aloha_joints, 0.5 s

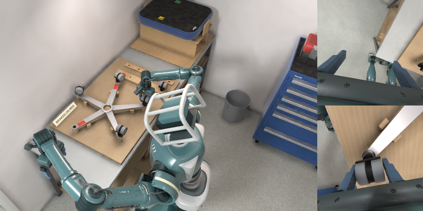R joints 79 93 -86 114 -91 83 -58, 341 -442 118, 0 2 -100, 98 -18 0, 58. L joints 132 37 -119 75 -59 98 -148, 508 260 369, 0 0 -100, 0 -100 0, 110. Torso joints 324. Base. Camera -54 697 1476, 17 -63 -76, -95 -31 5
[2.308, 0.647, -2.071, 1.311, -1.021, 1.708, -2.586, 1.00, 1.382, 1.616, -1.495, 1.998, -1.593, 1.453, -1.013, 0.52, 0.324, 0.000, 0.000, 0.000]

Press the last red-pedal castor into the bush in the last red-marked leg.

[2.308, 0.648, -2.071, 1.312, -1.022, 1.708, -2.586, 1.00, 1.391, 1.615, -1.480, 2.010, -1.596, 1.484, -0.999, 0.63, 0.324, 0.000, 0.000, 0.000]
